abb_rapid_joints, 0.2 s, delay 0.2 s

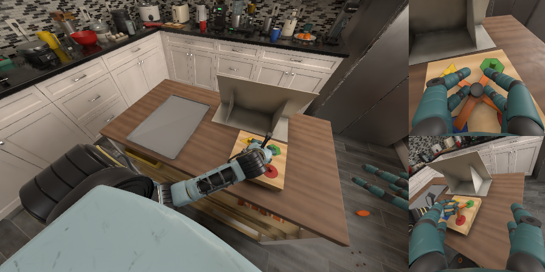R joints -15 60 26 133 -91 55 -87, 463 -240 1113, 64 60 -47, 53 -80 -29, 112, tips 19 -66 131, 19 66 131, -19 66 131, -19 -66 131. L joints 7 1 -38 113 -25 -72 123, 523 26 945, 81 -6 -58, -7 -100 0, 21, tips 19 19 131, 19 -18 131, -19 -19 131, -19 20 131. Torso joints 739. Base. Head 35 51. Camera 114 42 1433, 51 36 -78, 57 -82 0
T_ROB_R: MoveAbsJ [-15.3,59.7,25.7,133.0,-91.4,55.0,-87.3], vmax, fine, tool0;
T_ROB_R: g_MoveTo 111.7;
T_ROB_R: Set_thumb [18.6,-65.8,131.2];
T_ROB_R: Set_index [18.6,65.7,131.2];
T_ROB_R: Set_middle [-18.6,65.7,131.2];
T_ROB_R: Set_ring [-18.6,-65.7,131.2];
T_ROB_L: MoveAbsJ [7.2,0.7,-38.2,112.6,-24.8,-71.9,123.4], vmax, fine, tool0;
T_ROB_L: g_MoveTo 20.8;
T_ROB_L: Set_thumb [18.6,18.9,130.6];
T_ROB_L: Set_index [18.6,-18.1,130.9];
T_ROB_L: Set_middle [-18.6,-19.4,131.2];
T_ROB_L: Set_ring [-18.6,19.8,131.2];
Set_torso [738.6];
Set_base [0.0,0.0,0.0];
Set_head [35.1,51.0];

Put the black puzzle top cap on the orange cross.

T_ROB_R: MoveAbsJ [-15.3,59.8,25.7,133.0,-91.4,55.0,-87.3], vmax, fine, tool0;
T_ROB_L: MoveAbsJ [7.2,0.7,-38.2,112.5,-24.8,-71.9,123.4], vmax, fine, tool0;
T_ROB_L: g_MoveTo 34.9;
T_ROB_L: Set_thumb [18.6,25.9,131.6];
T_ROB_L: Set_index [18.6,-25.1,131.9];
T_ROB_L: Set_middle [-18.6,-18.0,129.3];
T_ROB_L: Set_ring [-18.6,17.2,129.5];
